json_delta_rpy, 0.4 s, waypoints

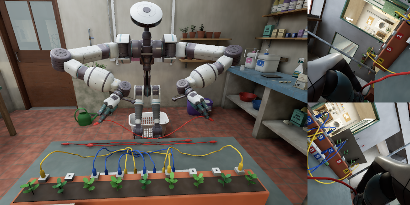R 653 -272 164, 36 -56 -75, 87 -9 48, 0, tips 20 48 154, 25 68 156, 8 55 89. L 652 339 173, 41 52 -75, -86 -5 -51, 0, tips 20 -48 153, 24 -69 156, 9 -54 89. Base. Camera 1457 -15 602, -92 5 -39, 5 100 0

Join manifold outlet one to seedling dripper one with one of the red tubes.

{"right": {"position": {"x": 10.6, "y": 65.7, "z": 27.0}, "rotation": {"roll": 14.4, "pitch": -9.4, "yaw": 3.8}, "thumb": {"thumb_x": 1.8, "thumb_y": 8.9, "thumb_z": -2.4}, "index": {"index_x": 1.3, "index_y": -9.2, "index_z": -2.7}, "middle": {"middle_x": 0.0, "middle_y": 0.0, "middle_z": -0.1}}, "left": {"position": {"x": 13.0, "y": -23.5, "z": 36.6}, "rotation": {"roll": -14.4, "pitch": -8.9, "yaw": -3.6}, "thumb": {"thumb_x": 2.0, "thumb_y": -6.8, "thumb_z": -1.8}, "index": {"index_x": 0.8, "index_y": 7.3, "index_z": -2.8}, "middle": {"middle_x": 0.0, "middle_y": 0.0, "middle_z": -0.1}}, "base": {"forward": 0.0, "left": 0.1, "turn_left": 0.0}}
